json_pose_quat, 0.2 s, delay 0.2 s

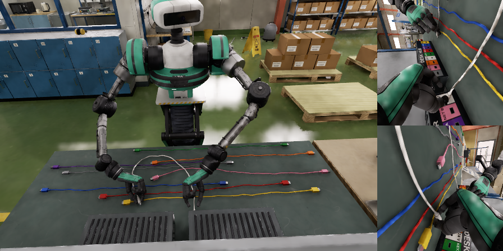R 540 -191 14, 66 23 -71, -32 95 0, 1, tips 15 35 124, 16 59 126, 6 43 75, -10 40 66, -21 39 60. L 602 44 65, 71 0 -70, 1 100 1, 11, tips 16 -28 124, 15 -65 125, 7 -43 74, -10 -40 66, -21 -39 60. Base. Camera 1079 38 795, -81 0 -59, 2 100 -3
{"right": {"position": [0.540, -0.191, 0.014], "rotation": [0.373, -0.151, 0.913, 0.064], "gripper": 0.001, "thumb": [0.015, 0.035, 0.124], "index": [0.016, 0.059, 0.126], "middle": [0.006, 0.043, 0.075], "ring": [-0.010, 0.040, 0.066], "little": [-0.021, 0.039, 0.060]}, "left": {"position": [0.602, 0.044, 0.065], "rotation": [0.387, 0.007, 0.922, 0.000], "gripper": 0.011, "thumb": [0.016, -0.028, 0.124], "index": [0.015, -0.065, 0.125], "middle": [0.007, -0.043, 0.074], "ring": [-0.010, -0.040, 0.066], "little": [-0.021, -0.039, 0.060]}, "base": [0.000, 0.000, 0.000]}

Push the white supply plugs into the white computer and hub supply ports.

{"right": {"position": [0.540, -0.192, 0.014], "gripper": 0.000, "thumb": [0.017, 0.056, 0.116], "index": [0.020, 0.035, 0.116], "middle": [0.006, 0.043, 0.069], "ring": [-0.009, 0.040, 0.061], "little": [-0.020, 0.039, 0.056]}, "left": {"position": [0.603, 0.043, 0.064], "thumb": [0.015, -0.028, 0.124], "middle": [0.006, -0.043, 0.074]}}
